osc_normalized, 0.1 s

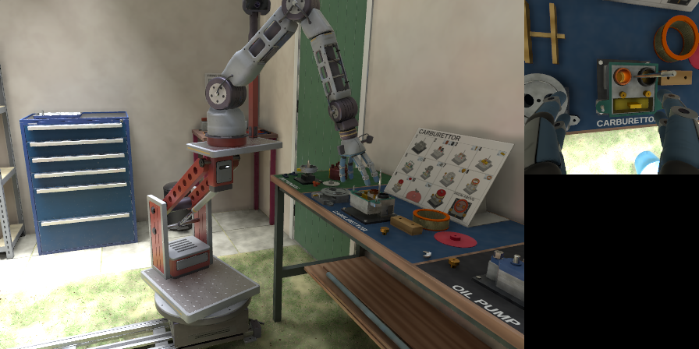R 703 228 119, 23 16 -96, 94 -30 17, 126, tips 18 -73 147, 18 73 147, -18 73 147, -18 -73 146. Base. Camera 1515 -885 473, -75 62 -25, 63 77 1

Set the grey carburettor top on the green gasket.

[-0.123, 0.011, -0.021, -0.027, -0.065, 0.041, -0.99, 0.000, 0.000, 0.000, 0.000, 0.000, 0.000, 0.000, 0.000, 0.000, 0.000, 0.000, 0.000, 0.000, 0.000, 0.000]
